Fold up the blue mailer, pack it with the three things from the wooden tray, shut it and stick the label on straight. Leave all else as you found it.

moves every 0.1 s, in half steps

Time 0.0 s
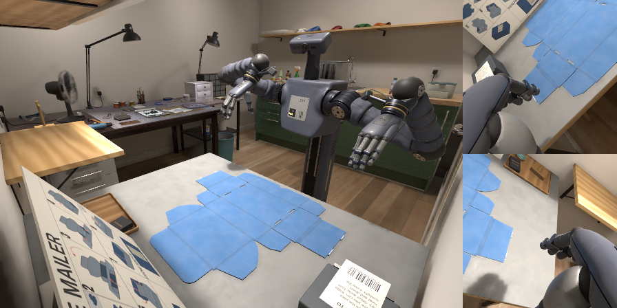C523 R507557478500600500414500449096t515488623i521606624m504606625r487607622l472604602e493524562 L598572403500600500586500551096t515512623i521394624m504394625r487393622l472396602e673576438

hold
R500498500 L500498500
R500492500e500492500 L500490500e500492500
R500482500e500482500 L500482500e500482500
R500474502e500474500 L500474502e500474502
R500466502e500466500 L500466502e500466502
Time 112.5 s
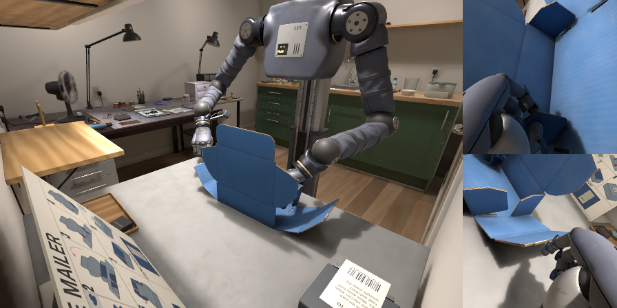C523 R478599456510598484498484401060t515496624i515598625m506543574r490540566l479539559e482542564 L527604385480593471597515481000t515461601i519446609m506454560r490457556l478458551e624554435

R551520452491510493500
R553512450489508493500
R553506450485508493500
R553502450483510494500
R551502452485510495500
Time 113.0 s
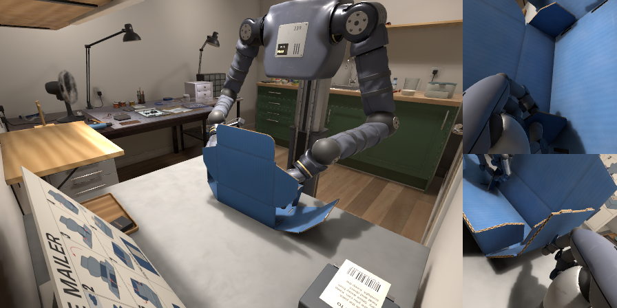C523 R492601444514595471488473404061t515495625i515598625m506543574r490540566l479539560e496551558 L527604385480593471597515481000t515461601i519446609m506454560r490457556l478458551e624554434

R548500457488510499500
R533476472486516501500
R519450488482524504500i501501500
R530446495478528500500
R548458495478530498500
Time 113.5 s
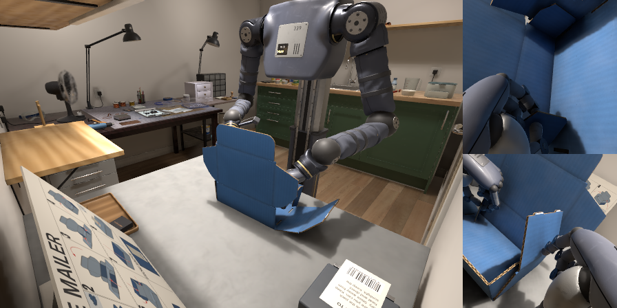C523 R502592438507589455472458414061t515495625i515599625m506543574r490540566l479539560e521556558 L527604385480593471597515481000t515461601i519446609m506454560r490457556l478458550e624554435

R551478489480532498500i501501500
R544492481482532498500
R525502473486526501500 L502532496
R506506465492518505500
R485506457499510508500e524504455 L500532496
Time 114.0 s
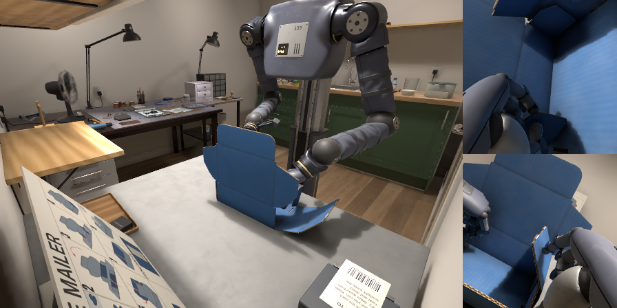C523 R511589434494581441452446431062t515495625i515600625m506543574r490540566l479539560e553552551 L528604385480593471597515481000t515461601i519446609m506454560r490457556l478458551e624554434

R475506454507502509500i501499501e492514459 L500534496
R478506458513494509500e468518467
R488508465521488508500e453520477
R495512472529486505500t500506501i500495501m500500499e442522482
R500514476532486503500t500513502i500488502m500500497r500500498l500500498e435520479 L500534496506502495500
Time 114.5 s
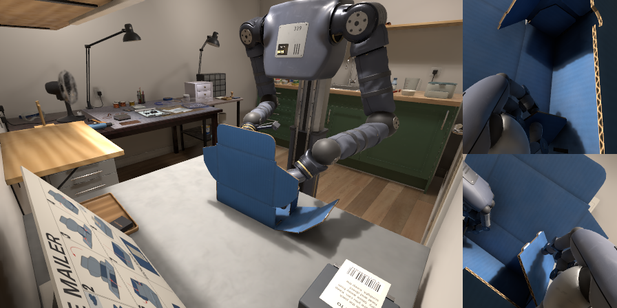C523 R508590426490587452461453421062t515494624i516598626m506543574r490540566l479539560e545556543 L528604385480593470597515481000t515461601i519446609m506454560r490457556l478458550e624555435

R498518478536488500500t500508501i500494501r500500497e429518471
R498522480538492496500t500507501m500500497l500500498e424516462
R496524478540494494500r500500498l501500498e423514452
R496524480539496492500t500507501i500496500m500500498r500501498e426508445
R494522485533502493500t500508501i500495500m500500498r500501498l500501498e440502450
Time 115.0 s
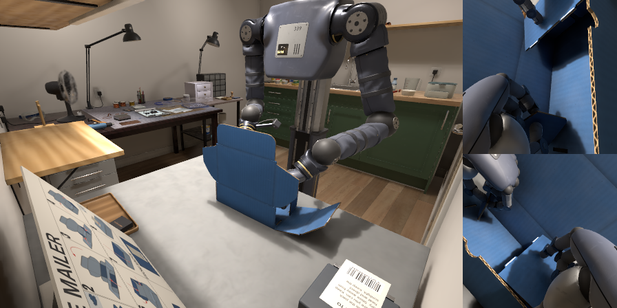C523 R508594423495598483466482408056t515497625i515593627m506543570r490541562l479539556e526560532 L528604385480593470597515481000t515461601i519446609m506454560r490457556l478458550e624555435

R491520491527508491500m500500497r500500497l500500498e455498458
R489518493525512493500t499506500i500499500m500500497r500500497l500501498e468498463
R489518493524516498500t499503500i500501500r500501498l500501498e472496463
R491518493522516502500i500502500m500501499e474494464
R489518495520516502500i499502499m500500501r500500501l500500501e479494468
